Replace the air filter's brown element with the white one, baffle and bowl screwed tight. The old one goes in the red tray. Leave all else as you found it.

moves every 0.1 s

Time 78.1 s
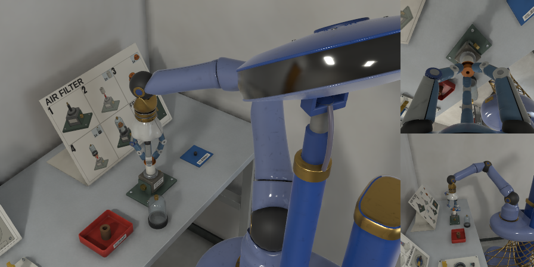C539 R464752540500600500590500457020t500483647i516509646m484508647e539670513

R501500501500524500500
R501500501500549499500
R501500501500560499500
R502501501500561499500
R502501501500561499500
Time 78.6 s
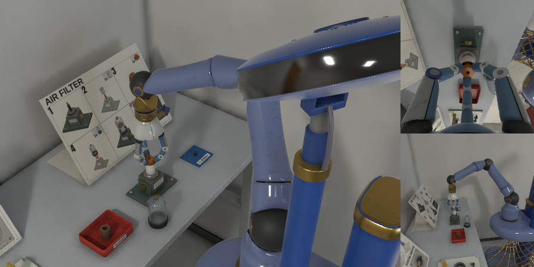C539 R465752541500600500534500406020t500483647i516509646m484508647e535664507

R502501500500561499500e491490487
R502501500500561499500
R502501500500561499500
R501501499500561498500
R501501499500561498500
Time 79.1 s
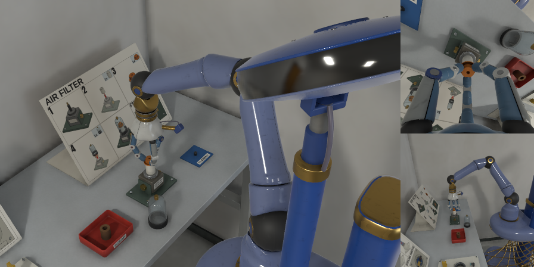C539 R465752541500600500431500428020t500483647i517509646m484509647e529659500

R501501499499561499500
R501501499499560499500t500510495
R501501499500561499500e492496492
R501501498500561498500
R501501499499560499500
